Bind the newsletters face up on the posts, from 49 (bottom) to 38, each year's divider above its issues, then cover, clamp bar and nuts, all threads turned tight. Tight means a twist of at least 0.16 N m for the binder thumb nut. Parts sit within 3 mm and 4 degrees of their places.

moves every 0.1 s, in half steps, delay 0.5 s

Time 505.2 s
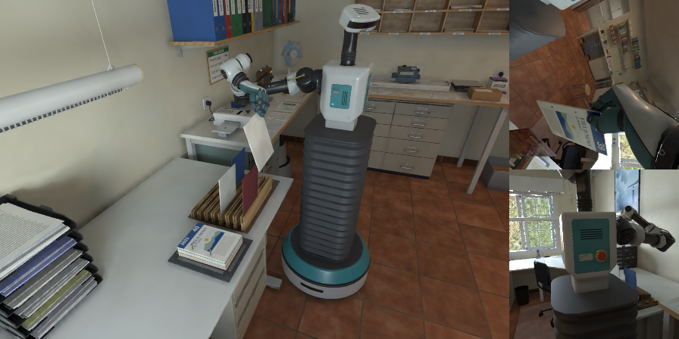C530 R500595521508584447596479481000t517543624i519556626m504553625r488550620l472551609e478597615

R509508504
Rt498531483m501491495r500499500
hold
hold
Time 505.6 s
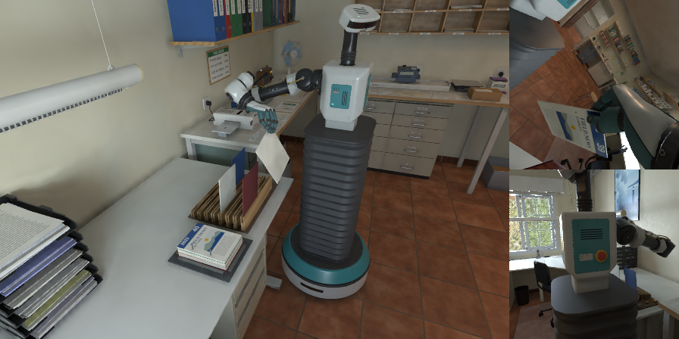C530 R510613523522590462592467476000t517543624i518557626m504553625r488550620l472551609e480605616

Rr501497499
hold
R501496497
hold
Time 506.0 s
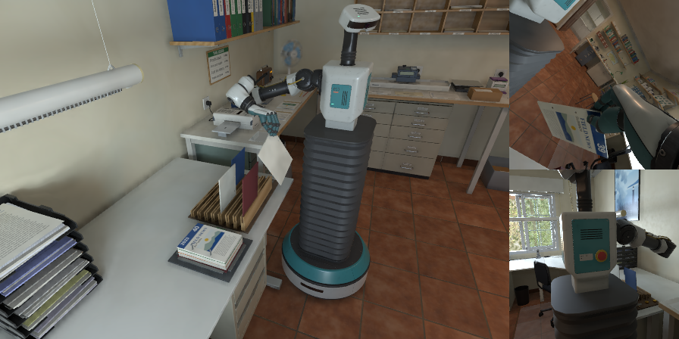C530 R512615524525590464590465475000t517543624i518557626m505553625r488550621l472551609e481606618

hold
Rt497530483i501476488m500492496r500498499
R503498498
hold
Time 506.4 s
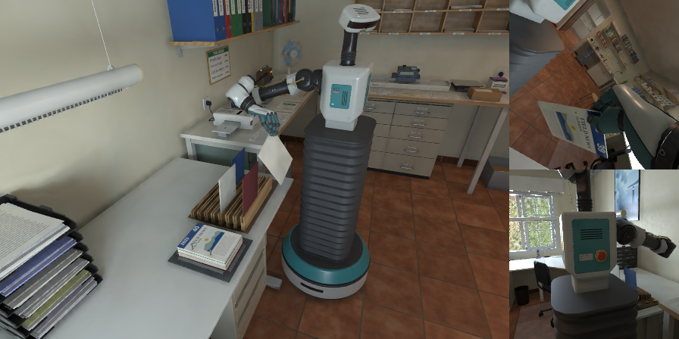C530 R512615524525590464590465475000t516543624i518557626m505553625r488550621l472551609e481606618

Rt497531483l501503499
hold
hold
hold
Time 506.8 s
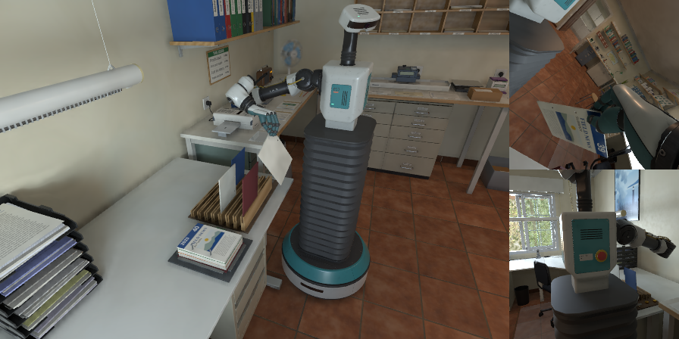C530 R511615524525590464590465475000t516543624i520556626m505553625r488550621l472551609e481606618

hold
hold
hold
hold
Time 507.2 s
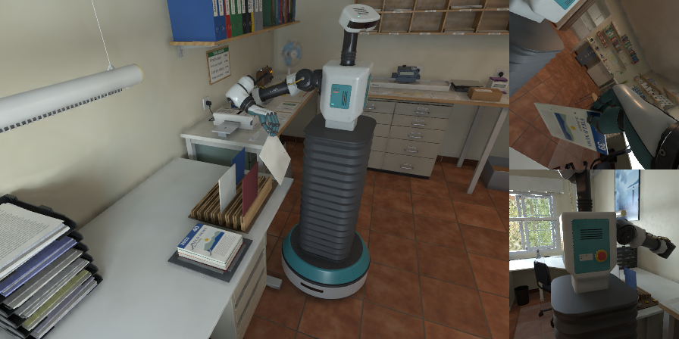C530 R511615524525590464590465475000t516542624i520556626m505553625r488551621l473554608e481607617

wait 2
B502501500
B507505501
B515511502
B524516504
R504498486 B531522505
B537526505
B543530506
R502496499501498502500 B548533507
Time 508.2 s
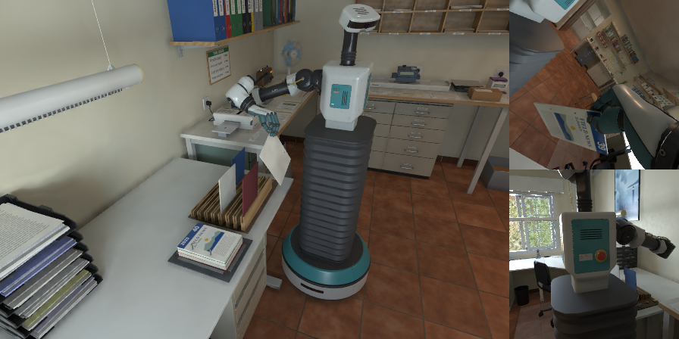C530 R512615522525590464590465475000t516542624i520556626m505553625r488551621l473554608e481607616

B549534507
B551535507
B550535507
B548534508
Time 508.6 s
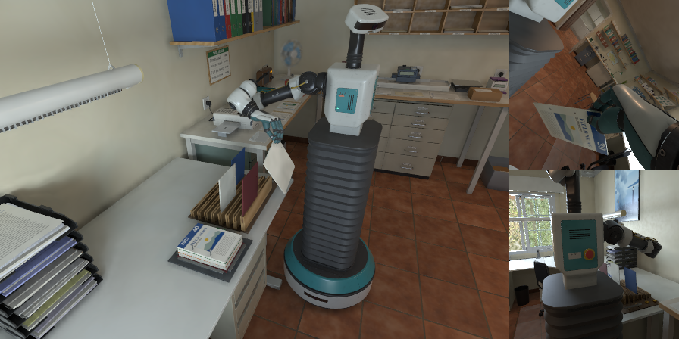C530 R515615504525590464591465476000t516542624i520556626m505553625r488551621l473554608e483608599

B546532507
B541528506
R501496506 B536525505
B528520504
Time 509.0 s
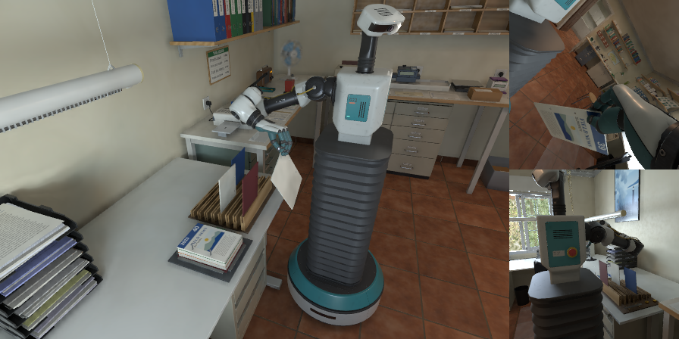C530 R521615477526590466592466479000t516542624i520556626m505553625r488551621l473554608e486608572

B521515503
B513509502
B506503501
B504499501
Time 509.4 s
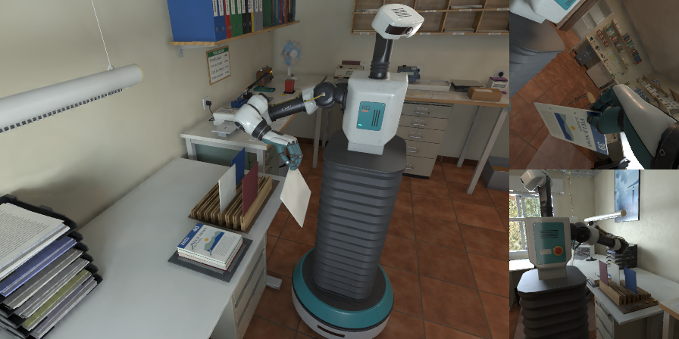C530 R526615452526590466592466481000t516542624i520556626m505553625r488551621l473554608e490608547

B507497501
B512495501
B517494502
B522492503
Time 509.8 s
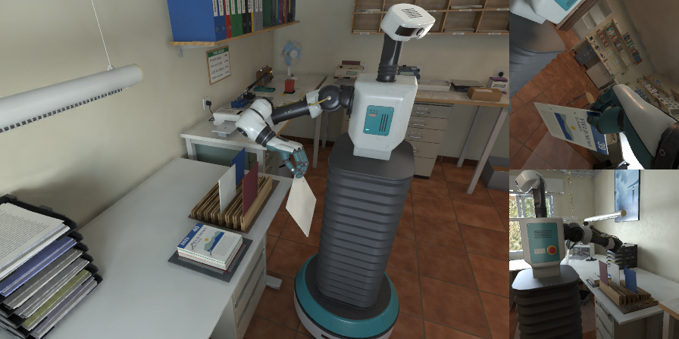C530 R529615442526590466592466481000t516542624i520556626m505553625r488551621l473554608e492606535

B527490504
B532488505
B535487505
B539485505
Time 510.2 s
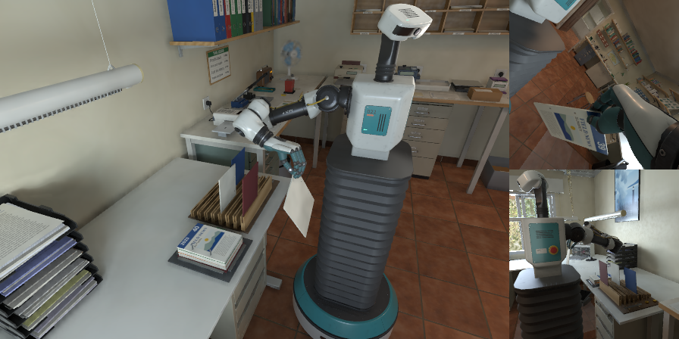C530 R526615441527590466592466482000t516542624i520556626m505553625r488551621l473554608e490607532

B543484506
B546483507
B548482507
B551481507
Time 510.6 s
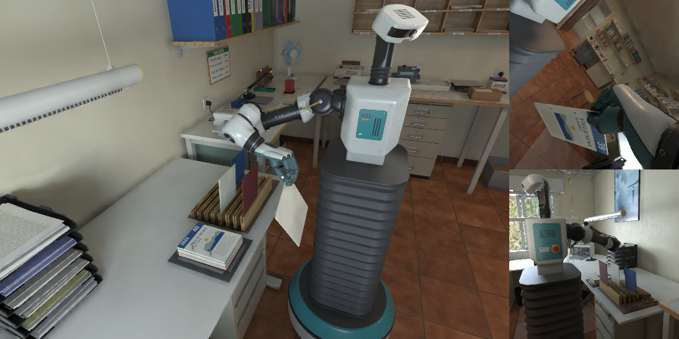C530 R519615430527590466592466483000t516542624i520556626m505553625r488551621l473554608e482607522

B552481507
B553480507
B554480508
B554480508
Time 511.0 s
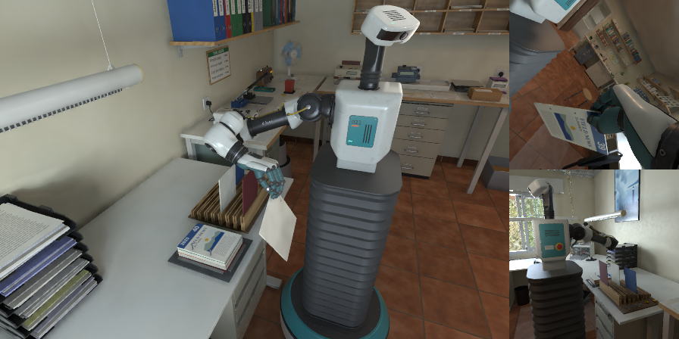C530 R507615414528590467593466484000t516542624i520556626m505553625r488551621l473554608e469607506

R504496500 B555480508
B553480507
B553480507
B550481507
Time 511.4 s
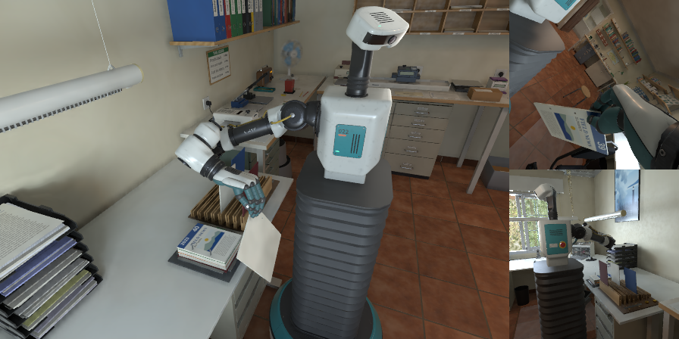C530 R492615394528590468593466486000t516542624i520556626m505553625r488551621l473554608e453607486

B549482507
B546483507
B543484506
B540485506
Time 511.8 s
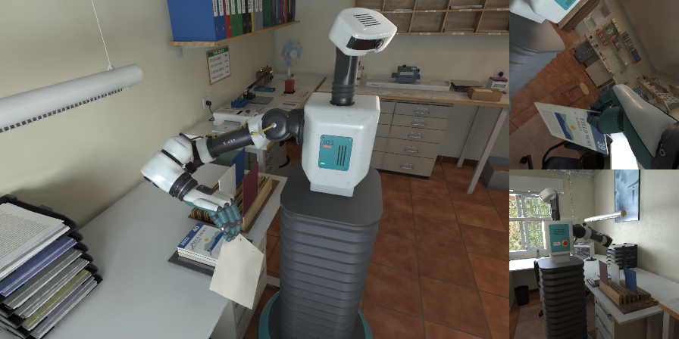C530 R479615374529590468593466488000t516542624i520556626m505553625r488551621l473554608e437608464

B536487505
B531489504
B528490504
B523491503
